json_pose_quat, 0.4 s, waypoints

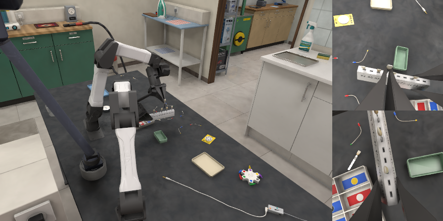R 317 158 86, 52 -1 -85, -3 -100 0, 27. L 396 162 159, -2 -71 -71, -100 1 2, 4. Camera -62 -728 727, 40 75 -53, 89 -45 3
{"right": {"position": [0.317, 0.158, 0.086], "rotation": [0.002, 0.962, -0.016, 0.272], "gripper": 0.027}, "left": {"position": [0.396, 0.162, 0.159], "rotation": [0.279, 0.653, -0.653, 0.262], "gripper": 0.004}}

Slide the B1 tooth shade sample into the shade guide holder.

{"right": {"position": [0.317, 0.157, 0.085], "gripper": 0.022}, "left": {"position": [0.394, 0.162, 0.154], "rotation": [0.279, 0.654, -0.652, 0.262], "gripper": 0.003}}
